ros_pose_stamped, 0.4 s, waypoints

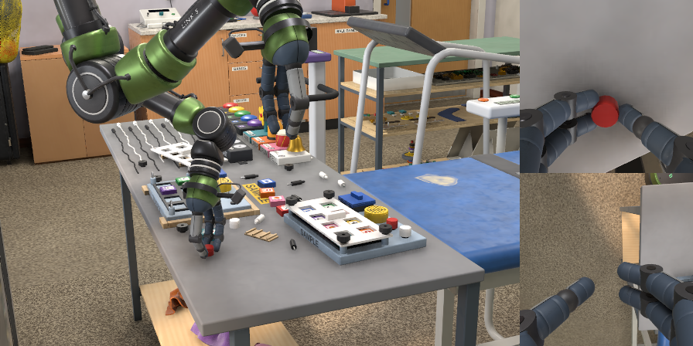R 378 -548 1151, 0 0 -100, -4 100 0, 20, tips 0 -19 145, 12 18 147, -12 18 147. L 337 -181 823, 2 3 -100, -64 -77 -4, 15, tips 0 18 145, 12 -15 147, -12 -14 147. Base. Camera 48 -1457 1387, 29 91 -30, 95 -31 -3
right_pose: {position: {x: 0.3782, y: -0.5477, z: 1.1509}, orientation: {x: -0.018, y: 1.000, z: 0.001, w: 0.002}}
right_gripper: {position: 0.0200}
right_thumb: {thumb_x: 0.0000, thumb_y: -0.0190, thumb_z: 0.1450}
right_index: {index_x: 0.0115, index_y: 0.0181, index_z: 0.1465}
right_middle: {middle_x: -0.0115, middle_y: 0.0180, middle_z: 0.1466}
left_pose: {position: {x: 0.3370, y: -0.1813, z: 0.8228}, orientation: {x: -0.940, y: 0.340, z: -0.006, w: 0.017}}
left_gripper: {position: 0.0152}
left_thumb: {thumb_x: 0.0000, thumb_y: 0.0176, thumb_z: 0.1455}
left_index: {index_x: 0.0115, index_y: -0.0151, index_z: 0.1466}
left_middle: {middle_x: -0.0115, middle_y: -0.0143, middle_z: 0.1468}
base: {forward: 0.0000, left: 0.0000, turn_left: 0.000}

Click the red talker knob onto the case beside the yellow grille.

right_pose: {position: {x: 0.3781, y: -0.5476, z: 1.1510}, orientation: {x: -0.018, y: 1.000, z: 0.000, w: 0.002}}
right_gripper: {position: 0.0203}
right_thumb: {thumb_x: 0.0000, thumb_y: -0.0188, thumb_z: 0.1452}
right_index: {index_x: 0.0115, index_y: 0.0181, index_z: 0.1464}
right_middle: {middle_x: -0.0115, middle_y: 0.0177, middle_z: 0.1467}
left_pose: {position: {x: 0.3557, y: -0.1372, z: 0.8828}, orientation: {x: -0.981, y: 0.194, z: -0.002, w: 0.018}}
left_gripper: {position: 0.0007}
left_thumb: {thumb_x: 0.0000, thumb_y: 0.0114, thumb_z: 0.1434}
left_index: {index_x: 0.0115, index_y: -0.0104, index_z: 0.1449}
left_middle: {middle_x: -0.0115, middle_y: -0.0095, middle_z: 0.1451}
base: {forward: 0.0000, left: -0.0001, turn_left: 0.000}
